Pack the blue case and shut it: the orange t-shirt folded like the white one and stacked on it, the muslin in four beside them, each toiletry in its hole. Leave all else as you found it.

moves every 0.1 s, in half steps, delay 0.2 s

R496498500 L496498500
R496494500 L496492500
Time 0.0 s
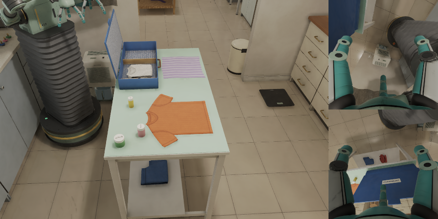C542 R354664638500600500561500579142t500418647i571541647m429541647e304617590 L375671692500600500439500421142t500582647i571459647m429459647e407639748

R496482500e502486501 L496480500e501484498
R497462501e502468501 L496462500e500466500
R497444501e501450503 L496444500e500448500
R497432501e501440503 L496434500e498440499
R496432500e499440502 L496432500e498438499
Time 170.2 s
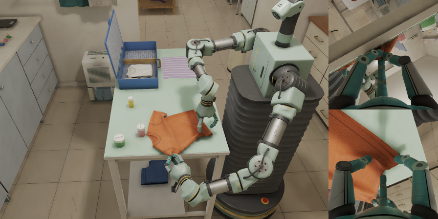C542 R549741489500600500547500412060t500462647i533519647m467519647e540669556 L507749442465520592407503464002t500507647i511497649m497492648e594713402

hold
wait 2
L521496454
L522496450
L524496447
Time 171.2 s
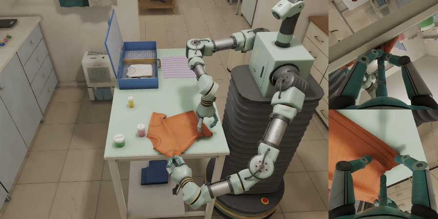C542 R549741489500600500547500412060t500462647i533519647m467519647e540669556 L509750439465520592407503464001t500505646i511498650m497491648e594713402

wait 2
L520496453
L523496448
L525496445
L525496445
hold
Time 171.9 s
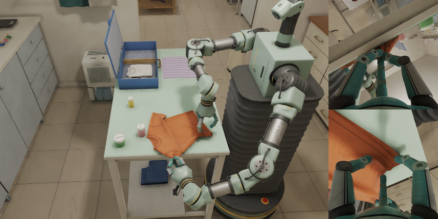C542 R549741489500600500547500412060t500462647i533519647m467519647e540669556 L509750439465520592407503464001t500505646i511498650m498491648e594713402

L522496450
L521496452
hold
hold
hold
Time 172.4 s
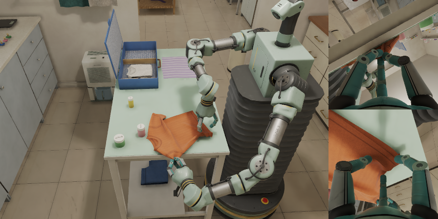C542 R549741489500600500547500412060t500462647i533519647m467519647e540669556 L510750438465520592407503464001t500505646i511498650m498491648e594713401

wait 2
Li457520458
hold
L521496452
L524496447
L526498443
L527498441
L527498441
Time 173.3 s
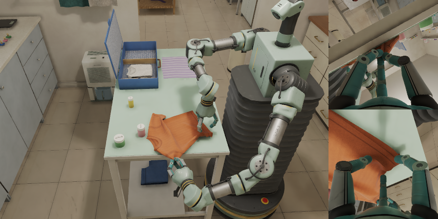C542 R549741489500600500547500412060t500462647i533519647m467519647e540669556 L510750437465520592407503464001t500505646i511498650m498491648e594712401

hold
hold
hold
L510504485
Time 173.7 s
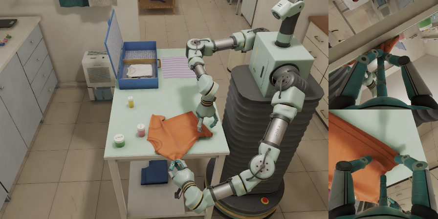C542 R549741489500600500547500412060t500462647i533519647m467519647e540669556 L511749433465520591407503463001t500504646i511497649m498490648e595712401

Lt500472479
Lt500479483i462513464m523532467
L505518508t500490492i474501480m506523486
hold
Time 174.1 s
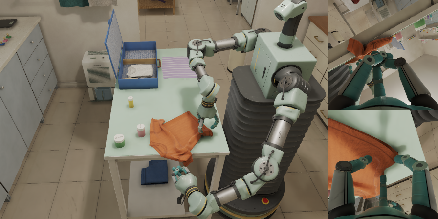C542 R550741488500600500548500412060t500462647i533519647m467519647e540669556 L513749428464520591407503462017t500489636i498515637m522494632e595710399

Lt500490492i471502476m507524484
L507502504t500518511i503483506m473505514
hold
Lt500518511
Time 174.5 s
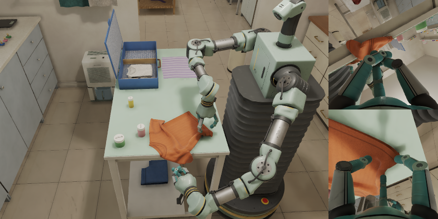C542 R550741488500600500547500412060t500462647i533519647m467519647e540669557 L513751429464521591407503463020t500485635i501515641m524493633e594711400

hold
hold
Lt500506503i493489501
hold
Lm484504507
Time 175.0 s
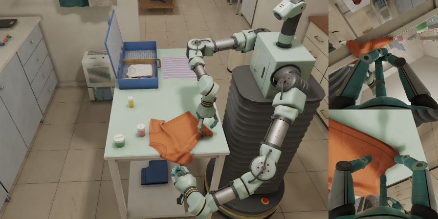C542 R550741488500600500547500412060t500462647i533519647m467519647e540669557 L513752429464521591407504463004t500499644i511509646m512494640e594711401

Li493489500m484503506
hold
hold
Li493490500
hold
Li493491500
hold
Lm485503506
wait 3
Li492492499m488504505
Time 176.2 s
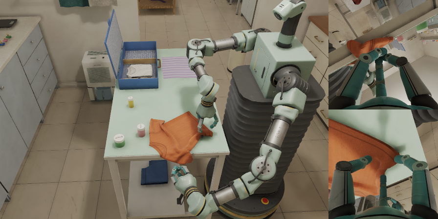C542 R550741488500600500547500412060t500462647i533519647m467519647e540669557 L513752429464521591407504463002t500500645i511508647m509493640e594711400

Lt500502501i491492499
Lm489505505
Li490493499
Lm490505504
hold
Lm489504505
Lt500502501
hold
Lt500503501
Lm489504504
hold
Lt500502501m490504504
Li489493498
hold
hold
hold
hold
hold
hold
Lm490503504
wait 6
Lt500503501
hold
Lm491503504
Lt500502501i488493498
R501496506 L502492504497500501500t500504501i491495498m491500504
R499494513499502502500 L502482504491502499500t500517504i501489501m481494507
R497492524 L501470506485504498500t500535504i518479502m464484508
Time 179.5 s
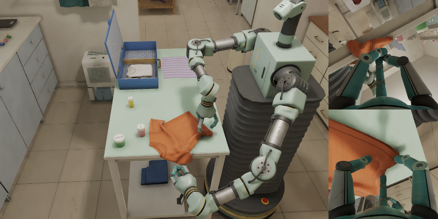C542 R550741488500600500547500412060t500462647i533519647m467519647e540669557 L513752429464521591407504463002t500501645i511509646m508493640e594711400

R494492532500504500500 L500458507479504496500t500543503i527473501m458481506
R493492538 L499450506476504497500t500530499i525478499m467486500
R491490541500504500500 L497446508472504496500m481494499
R490488546 L496444510470506495500
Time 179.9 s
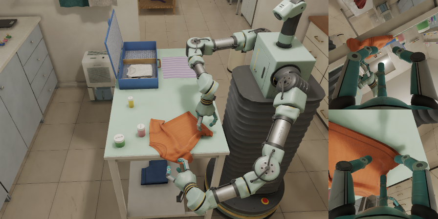C542 R549741492500600500546500411060t500462647i533519647m467519647e539669560 L512748430466529590407502464054t500539649i529488648m473478647e596708398

R488488549500504500500 L496442514466506493500m497500500
R488488554500504500500 L494442517464508494500m499501500
R487488555500504500500 L492444521462508493500t500499500i500499500
R487486558500504500500 L491450522461510495500
